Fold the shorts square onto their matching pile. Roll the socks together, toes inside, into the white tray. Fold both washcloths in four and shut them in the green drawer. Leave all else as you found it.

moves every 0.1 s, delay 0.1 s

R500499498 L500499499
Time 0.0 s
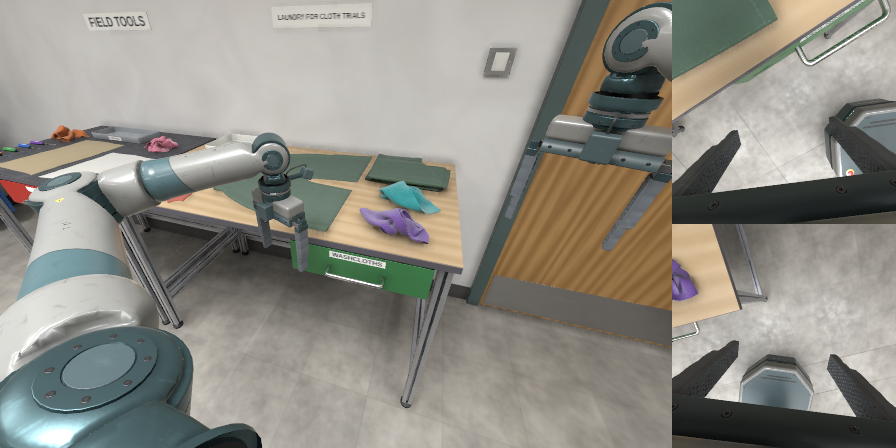C534 R596564344500600500575500434128e615509262 L470611382500600500575500434128e392556351 E541534

R500498498 L500497499
R500494498e498497503 L500494499e501496501
R500489499e498491503 L500489499e501491501
R500483499e499485502 L500483499e501484501
R500478498e499480502 L500477498e501479501
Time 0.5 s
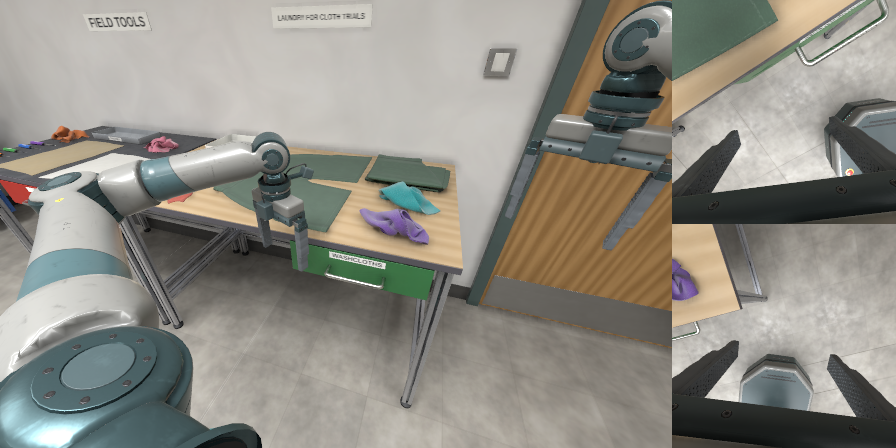C534 R596564344500600500575500434128e615508262 L470611383500600500575500434128e392555351 E541534

R500473498e498477502 L500472498e502475501
R500468498e497474502 L500467498e502474502
R500467498e497473503 L500467499e502474502
R500468499e497473503 L500468499e502473502
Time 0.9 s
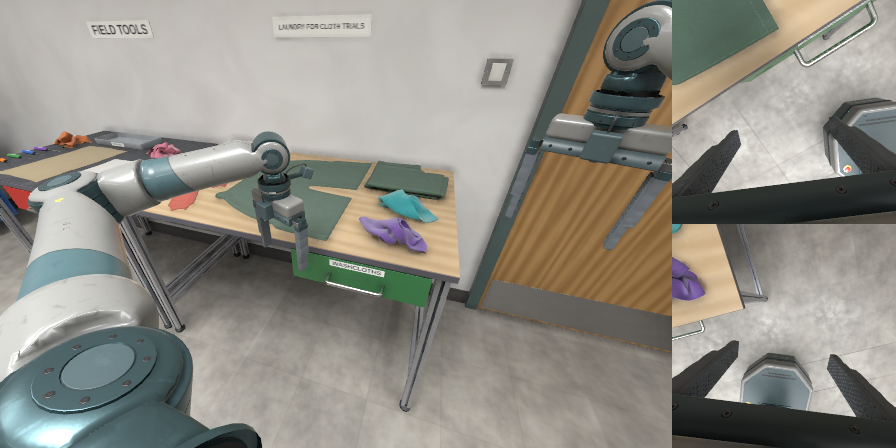C534 R596563344500600500575500434128e615507262 L470610382500600500575500434128e392554351 E541534

R500469499e497473503 L500470499e502473502
R500471499e498474503 L501470499e502473501
R500471498e498474502 L500470499e502473501
R500473498e499475502 L500472499e501474501
